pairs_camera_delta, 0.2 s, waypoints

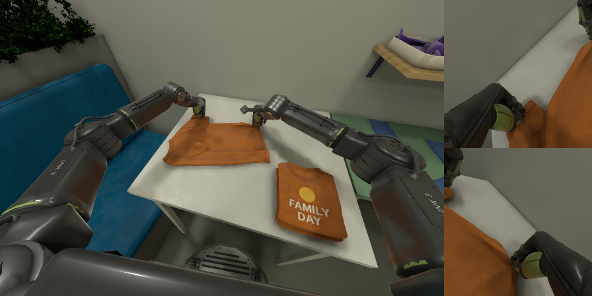R 160 -115 711, -2 55 84, -2 -84 55, 0, tips 15 41 124, 21 52 126, 2 48 125, -13 46 122, -27 48 109. L -104 -163 755, 6 58 81, -45 74 -50, 0, tips 14 -39 125, 22 -51 126, 2 -48 125, -12 -47 122, -28 -49 109. Base. Head 9 49. Camera 491, 0 -66 -75

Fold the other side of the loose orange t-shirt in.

R: position x=-5 y=-11 z=+9 rotation rx=+1.4 ry=-0.8 rz=-1.0 thumb thumb_x=+5 thumb_y=+36 thumb_z=-20 index index_x=-3 index_y=-23 index_z=-11 middle middle_x=+3 middle_y=-9 middle_z=-5 ring ring_x=+0 ring_y=+0 ring_z=+0 little little_x=+0 little_y=+0 little_z=+0 | L: position x=-7 y=-6 z=+6 rotation rx=+0.9 ry=-0.6 rz=-1.5 thumb thumb_x=+6 thumb_y=-37 thumb_z=-20 index index_x=-4 index_y=+22 index_z=-11 middle middle_x=+3 middle_y=+8 middle_z=-5 ring ring_x=+0 ring_y=+0 ring_z=+0 little little_x=+0 little_y=+0 little_z=+0 | base forward=+0 left=+0 turn_left=+0.0 | head pan=+0.1 tilt=+0.0
